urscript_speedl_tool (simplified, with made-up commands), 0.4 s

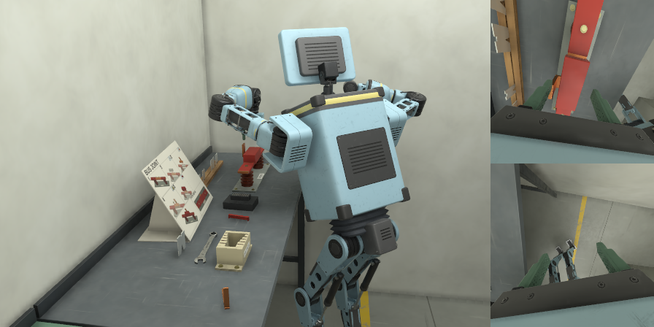R 503 520 2228, -1 100 0, 99 1 17, 89. L 16 527 2143, -1 100 0, 98 1 -22, 74. Base. Camera 724, -1 29 96, 100 4 0

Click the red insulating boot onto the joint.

right: speedl(in_tool([0.000, 0.000, 0.000, 0.00, 0.00, 0.00]), a=5)
right: rq_move(48)
left: speedl(in_tool([-0.224, -0.022, -0.004, 0.01, 0.00, 0.00]), a=5)
left: rq_move(51)
set_base([0.000, 0.000, 0.000])
